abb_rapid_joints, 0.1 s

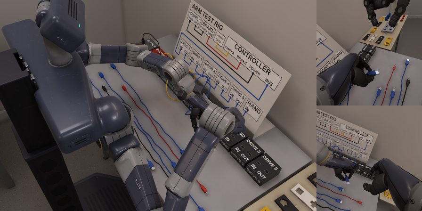R joints 89 81 -46 108 100 -93 25, 385 -339 313, 0 34 -94, 100 1 0, 15, tips 15 26 124, 15 68 125, 7 43 74, -10 41 66, -22 39 60. L joints -13 73 -63 81 54 -77 53, 396 -243 187, -25 -23 -94, -79 61 6, 2, tips 15 -35 124, 16 -59 125, 7 -45 63, -10 -42 56, -22 -41 51. Torso joints 537. Base. Camera -115 -774 1117, 35 57 -74, 85 -53 0
T_ROB_R: MoveAbsJ [89.3,80.8,-46.3,108.2,99.8,-93.1,25.4], vmax, fine, tool0;
T_ROB_R: g_MoveTo 14.8;
T_ROB_R: Set_thumb [14.7,25.6,124.2];
T_ROB_R: Set_index [14.9,68.0,125.2];
T_ROB_R: Set_middle [6.7,42.8,73.8];
T_ROB_R: Set_ring [-9.8,40.7,65.7];
T_ROB_R: Set_little [-21.5,39.5,59.6];
T_ROB_L: MoveAbsJ [-13.2,73.0,-62.7,81.0,53.5,-76.9,53.3], vmax, fine, tool0;
T_ROB_L: g_MoveTo 2.4;
T_ROB_L: Set_thumb [14.7,-34.9,123.9];
T_ROB_L: Set_index [15.6,-59.4,125.2];
T_ROB_L: Set_middle [6.6,-45.1,63.1];
T_ROB_L: Set_ring [-10.0,-42.2,56.1];
T_ROB_L: Set_little [-21.8,-41.2,51.2];
Set_torso [536.9];
Set_base [0.0,0.0,0.0];

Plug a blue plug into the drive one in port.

T_ROB_R: Set_thumb [15.0,25.4,124.2];
T_ROB_R: Set_index [14.8,67.7,125.1];
T_ROB_R: Set_middle [6.6,43.0,73.7];
T_ROB_R: Set_ring [-9.9,40.7,65.3];
T_ROB_R: Set_little [-21.3,39.5,59.7];
T_ROB_L: MoveAbsJ [-12.0,75.2,-61.5,77.5,59.0,-76.7,39.8], vmax, fine, tool0;
T_ROB_L: g_MoveTo 0.0;
T_ROB_L: Set_thumb [18.7,-62.9,111.8];
T_ROB_L: Set_index [20.6,-33.1,113.0];
T_ROB_L: Set_middle [6.6,-44.2,63.6];
T_ROB_L: Set_ring [-10.3,-42.0,56.3];
T_ROB_L: Set_little [-21.4,-41.2,51.1];
Set_base [0.1,0.0,0.0];
